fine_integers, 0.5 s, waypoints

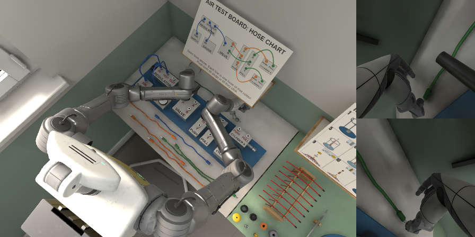R 681 -224 755, -9 -51 -85, 98 -17 0, 48, tips 11 7 134, 16 95 136, 7 47 80, -11 43 71. L 740 145 751, 8 49 -87, -99 17 0, 38, tips 13 -14 127, 16 -88 129, 7 -47 80, -11 -44 71. Base. Camera 182 -265 2036, 22 23 -95, 56 -83 -7
68070,-22361,75546,20921,17549,-5857,4804,1142,670,13373,1584,9460,13569,713,4730,7990,-1064,4337,7127,73989,14492,75055,-17431,20770,4643,3774,1314,-1358,12727,1599,-8825,12915,677,-4678,7999,-1074,-4369,7107,0,0,0

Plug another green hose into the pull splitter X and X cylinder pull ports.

67852,-22362,73471,20914,17558,-5836,4776,1133,715,13377,1606,9526,13569,714,4732,7999,-1064,4343,7089,73846,14473,72967,-17418,20781,4626,3745,1342,-1317,12740,1601,-8822,12918,678,-4685,7982,-1099,-4359,7101,-1,-5,-3
